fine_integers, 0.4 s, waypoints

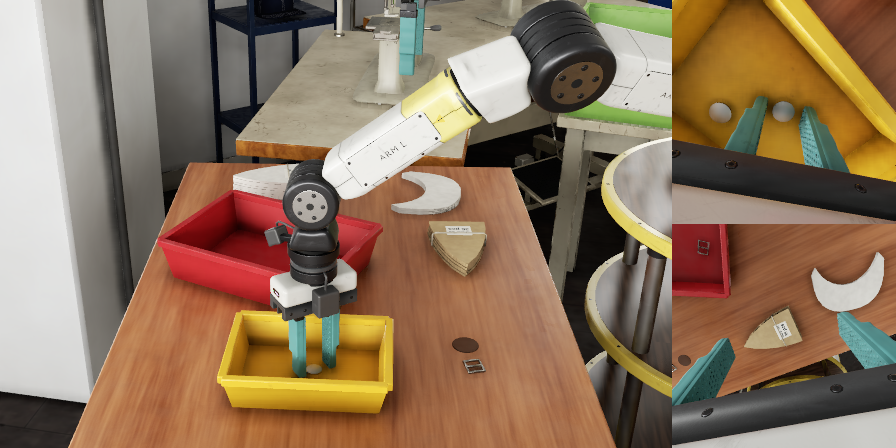R 630 -56 334, 0 0 -100, 0 -100 0, 110. L 697 408 20, 0 0 -100, -77 -64 0, 36. Camera 464 1446 777, 17 -88 -45, -98 -20 1
62977,-5579,33370,31400,-6,-29,11000,69662,40754,1970,-28460,13285,59,3593

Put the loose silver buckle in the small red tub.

62977,-5571,33368,31410,-6,-11,11000,64323,39253,8768,-27829,14545,28,3893
